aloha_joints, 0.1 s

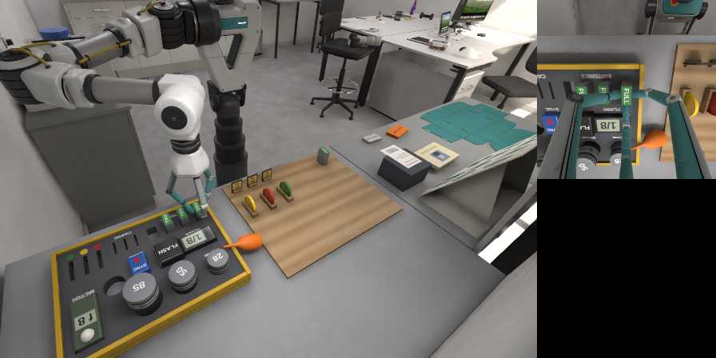R joints 77 68 -79 126 83 -90 -5, 482 -307 63, -1 1 -100, 47 88 0, 18, tips 0 -16 199, 14 8 199, -12 7 199. Torso joints 317. Base. Camera 979 -419 598, -63 41 -65, 51 86 5
[1.341, 1.188, -1.377, 2.191, 1.445, -1.575, -0.086, 0.10, 0.000, -0.016, 0.199, 0.014, 0.008, 0.199, -0.012, 0.007, 0.199, 0.317, 0.000, 0.000, 0.000]

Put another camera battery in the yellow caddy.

[1.341, 1.190, -1.376, 2.193, 1.446, -1.575, -0.084, 0.03, 0.000, -0.014, 0.198, 0.012, 0.006, 0.198, -0.011, 0.005, 0.198, 0.317, 0.000, 0.000, 0.000]
